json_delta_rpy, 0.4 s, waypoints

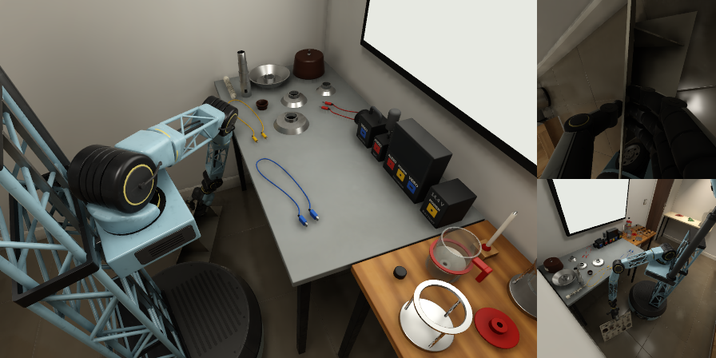R 278 545 265, -41 31 -86, 69 -52 -51, 0, tips 0 -14 176, 30 7 178, 0 7 178, -30 7 178. Base. Camera 119 -599 1562, 33 61 -72, 84 -54 -6

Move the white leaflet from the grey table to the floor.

{"arm": {"position": {"x": 0.1, "y": -0.3, "z": -1.5}, "rotation": {"roll": 0.2, "pitch": 0.1, "yaw": 0.0}, "thumb": {"thumb_x": 0.0, "thumb_y": 22.2, "thumb_z": -11.6}, "index": {"index_x": 0.0, "index_y": -12.2, "index_z": -5.0}, "middle": {"middle_x": 0.0, "middle_y": -13.9, "middle_z": -6.0}, "ring": {"ring_x": 0.0, "ring_y": -12.8, "ring_z": -5.7}}, "base": {"forward": 0.2, "left": 0.0, "turn_left": 0.0}}
